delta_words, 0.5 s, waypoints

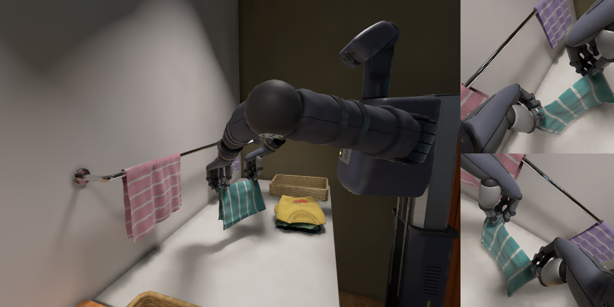R 86 264 892, -4 100 -4, -88 -2 47, 0, tips 17 46 121, 22 58 126, 4 54 124, -12 51 122, -27 53 109. L -28 265 792, 4 100 4, 56 1 -83, 0, tips 17 -43 123, 22 -58 126, 4 -57 125, -12 -51 122, -28 -53 109. Base. Camera 492, 0 18 98, 100 3 0

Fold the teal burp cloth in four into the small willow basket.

R left 3 up 1 away 5 ccw 2t501511495i498487495m501497498r500500500l500502500 L left 1 up 1 away 1 ccw 1t500486494i498512495m500505498r500499500l500499500 B500500501
